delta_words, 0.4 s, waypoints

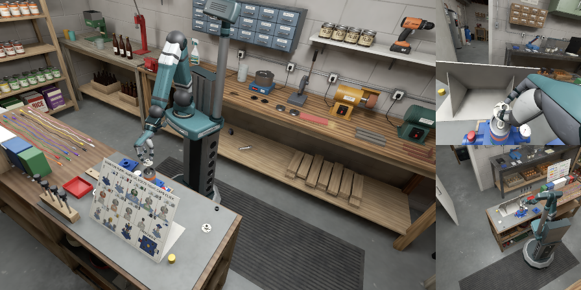R -268 766 836, 30 85 -44, -82 0 -57, 7, tips 15 32 124, 15 63 125, 6 45 63. Base. Camera 1008, 6 61 79, 100 -9 0

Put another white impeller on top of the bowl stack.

R right 1 down 6 tipaway 0 close 7t501507499i501492498m500500501 B500500500
